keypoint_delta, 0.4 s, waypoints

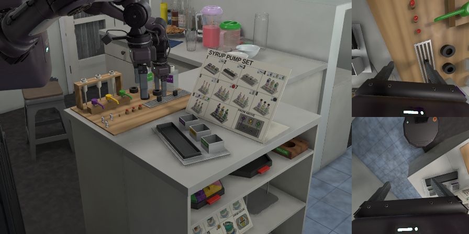R -107 434 1120, 0 100 0, -21 0 98, 110. L -79 689 1727, 0 100 -1, -34 1 94, 88. Base. Camera 783, -1 43 90, 100 1 0

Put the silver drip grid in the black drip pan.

R500500500 L486498569468499484532500521 B500500500
